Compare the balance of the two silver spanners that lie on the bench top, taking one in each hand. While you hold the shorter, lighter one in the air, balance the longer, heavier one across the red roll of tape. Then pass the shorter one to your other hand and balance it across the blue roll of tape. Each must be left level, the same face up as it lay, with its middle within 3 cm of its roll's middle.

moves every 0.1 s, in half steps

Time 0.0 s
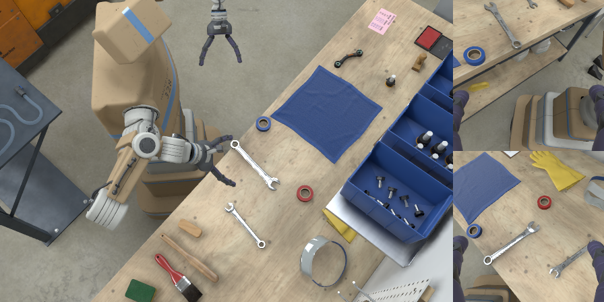C568 R488812370565575511503513401126t500426646i500574647e405777326 L481843482498567426404479483126t500575646i500426647e464814582

R497498503 L498498501
hold
hold
R497496500
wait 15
R497494503 L496494501
R497484503e498484501 L496484501e500492497
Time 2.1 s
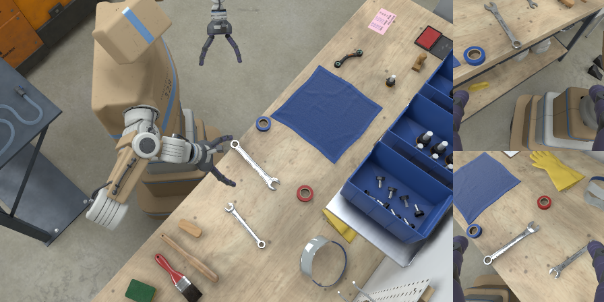C568 R488811370565575512503513401126t500426646i500574647e405777326 L481843482498567426404479483126t500575646i500426647e464814582

R496470501e497468503 L498470501e502480496
R497460500e497458503 L498460501e502470496
R498450501e495450504 L498450501e503462495
R497446503e497448505 L497448503e503460495
R497450503e497452503 L496452501e502460496
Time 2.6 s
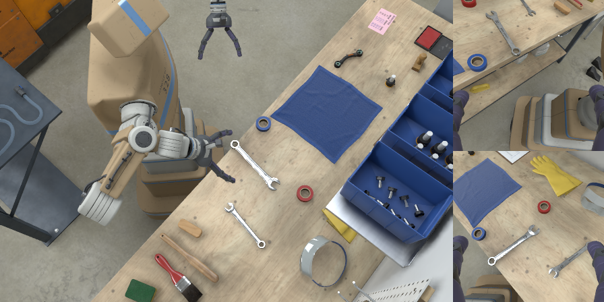C568 R488800369565575511503513401126t500426646i500574647e404765327 L481832482498567426404479483126t500575646i500426647e465805581

R498456501e498456501 L496456501e500462497
R497458500e498456501 L498456501e500462497
R496458501e500458500 L498458501e500462497
R497454503e501456502 L497456500e502460499
R497458503e501458502 L496458501e502464499
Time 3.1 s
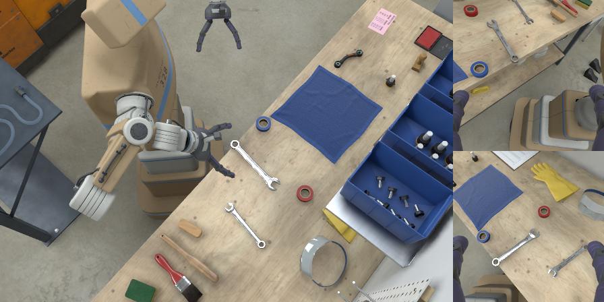C568 R488788369565575511503513401126t500426646i500574647e403753328 L481820482498567426404479483126t500575646i500426647e465794580

R497464503e500462500 L497464503e499468498
R498460501e500460500 L498460501e502466499
R497458500e498458501 L498458501e502464499
R496458501e500458500 L497458503e502464499
R497460503e502460499 L496462501e499466498
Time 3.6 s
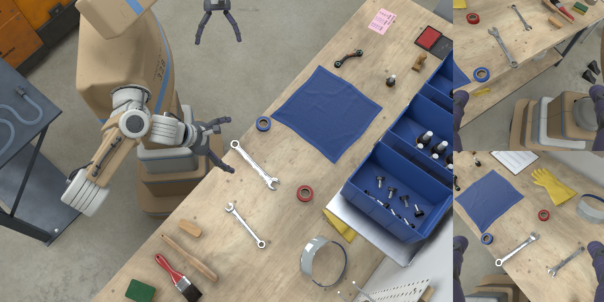C568 R488778369565575511503513401126t500426646i500574647e402742328 L481809482498567426404479483126t500575646i500426647e465784580

R497470503e505466496 L496472501e499472498
R497484503e503480497 L498484501
L498494501
hold
hold
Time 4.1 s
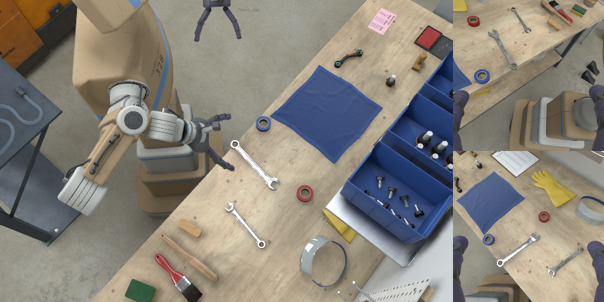C568 R488774370565575512503513401126t500426646i500574647e403738327 L481806482498567426404479483126t500575646i500426647e465780580

hold
R509518489500506503500t500506500i500493500
R526542478501512504500t500512500i500488500
R535562470500516506500t500511500i500489500
R536572465500518506500t500509499i500490499
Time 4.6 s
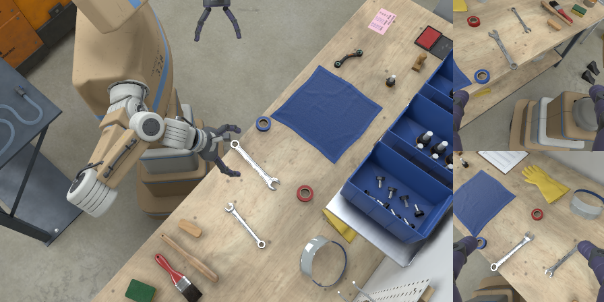C568 R494785364563577506493513401107t500437646i500562647e408738326 L481806482498567426404479483126t500575646i500426647e465780580

R533582462500520503500t500507500i500489500e527496498
R529586460499520498500t500506500i500489500e519486504
R520586459496520495500t500506500i500488500e527496501
R517588462496520495500t500507500i500489497e541520489
R516592460496522495500t500507500i500489492
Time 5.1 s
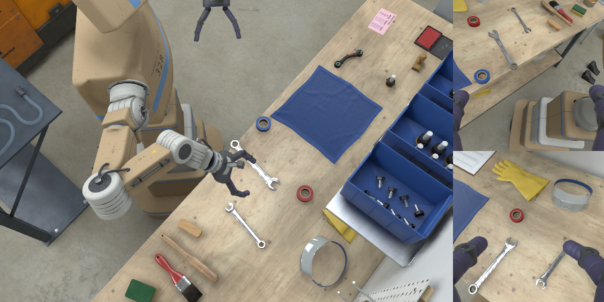C568 R502809353563577493475512404079t500448646i500544645e417739325 L481806482498567426404479483126t500575646i500426647e465780580

R513594460496522493500t500508500i500487485
R509594461495522491500t500508498i500488487
R503594463495522491500t500508494i500489492
R500596466495522491500t500508491i500497497
R497598469495524491500t500510488i500497499
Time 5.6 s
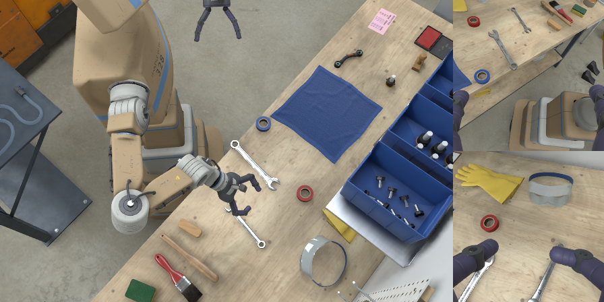C568 R505836342566572477457511411050t500462639i500528631e425759319 L481806482498567426404479483126t500575646i500426647e465780580

R492596472495526491500t500511490
R488598476494526492500t500509493i500498500
R480594483493528495500t500502502i500496499
R474588491495530497500t500493505i500499500
R465578506494532502500t500499499
